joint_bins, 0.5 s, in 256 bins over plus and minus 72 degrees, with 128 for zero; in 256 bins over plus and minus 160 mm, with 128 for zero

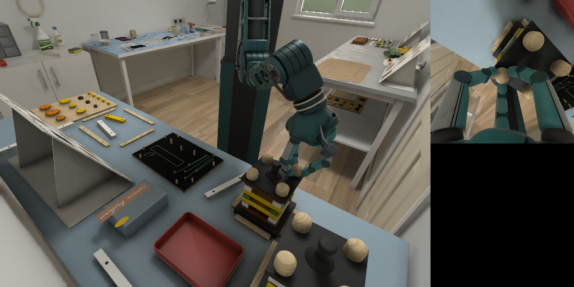R joints -18 17 99 31 -91 133, 467 186 152, 0 0 -100, -30 -95 0, 22, tips 0 -19 152, 17 10 152, -17 10 152. Torso joints 798. Base. Camera 900 75 501, -80 -17 -58, -23 97 3

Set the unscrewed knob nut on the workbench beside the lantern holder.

130 134 119 141 112 101 11 128 128 128 128 128 128 127 128 129 128 128 128 128
